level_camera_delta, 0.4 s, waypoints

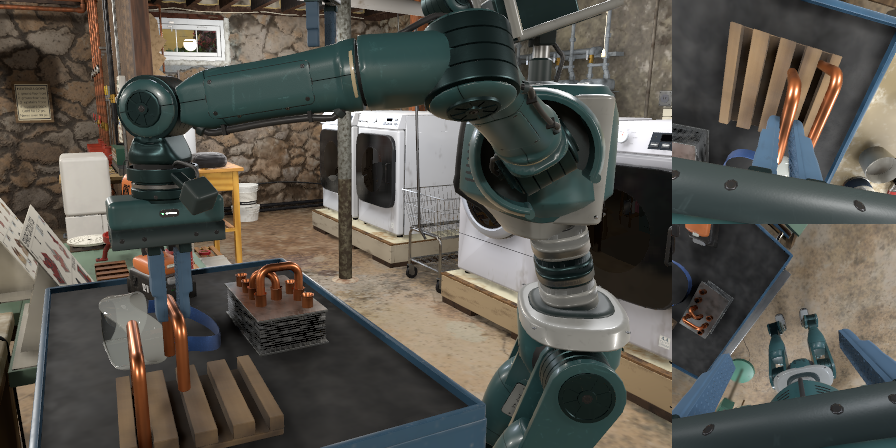R -24 -102 1116, 0 100 0, 23 0 97, 110. L -176 215 581, -1 100 1, -91 0 -42, 11. Base. Camera 344, 0 21 98, 100 1 0

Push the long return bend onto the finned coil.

R500500500 L512435556500479499489 B500500500
